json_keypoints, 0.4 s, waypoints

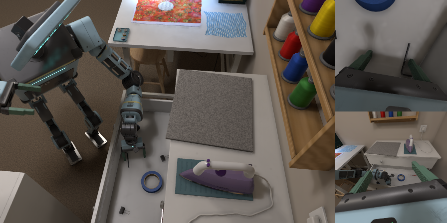R 433 -111 618, 53 79 -31, 85 -51 16, 110. L 571 153 15, 26 -15 -95, -49 -87 0, 100. Camera 1160 -105 1333, -44 37 -82, 64 77 0
{"right": {"points": [369.7, -205.5, 655.1, 378.1, -77.9, 607.5, 488.3, -143.9, 627.7]}, "left": {"points": [539.1, 170.3, 129.4, 541.3, 100.4, 14.9, 599.9, 204.9, 14.9]}}

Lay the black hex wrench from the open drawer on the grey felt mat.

{"right": {"points": [370.2, -205.4, 654.9, 378.6, -77.8, 607.2, 488.8, -143.7, 627.3]}, "left": {"points": [539.9, 170.7, 125.8, 550.9, 118.7, 11.0, 589.9, 188.3, 11.0]}}
